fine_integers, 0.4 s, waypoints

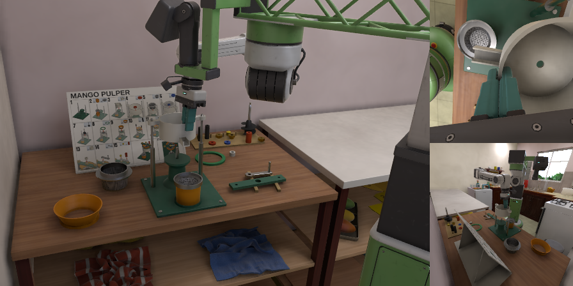R 609 2 241, -1 14 -99, 98 -19 -3, 5. Base. Camera -175 910 703, 55 -74 -40, -79 -61 4
60858,193,24052,-23431,-19191,-1229,513,0,0,0

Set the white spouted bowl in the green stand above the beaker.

60870,213,20688,-23561,-19334,-1515,38,5,-4,-4
